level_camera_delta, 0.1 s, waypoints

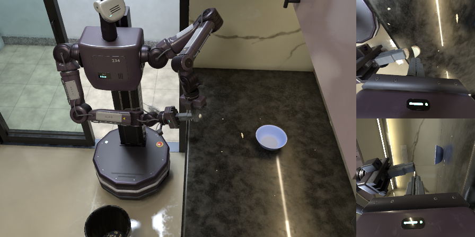R 63 1189 1123, 95 -28 -17, 27 96 -6, 3. L 84 1169 1089, 18 96 -20, 82 -26 -51, 0. Camera 2140, 0 73 68, 100 0 0

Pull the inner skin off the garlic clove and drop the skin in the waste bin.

R461513507500500500502 L500500500500501501504
